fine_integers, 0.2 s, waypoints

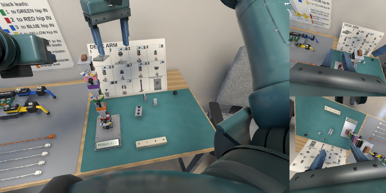R 488 -157 384, -1 -1 -100, -20 98 -1, 76. L 491 29 391, 77 -27 -58, -33 -94 -1, 30. Base. Head -30 45. Camera 100 -41 561, 61 -35 -71, -50 -87 0
48821,-15698,38360,3097,-31162,213,7560,49061,2896,39096,26241,-4552,13623,2957,0,0,0,-5225,7862

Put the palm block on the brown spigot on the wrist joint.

48667,-19724,27229,7627,-30450,121,7560,49060,2896,39077,26315,-4491,13607,2956,8,27,3,-5201,7860
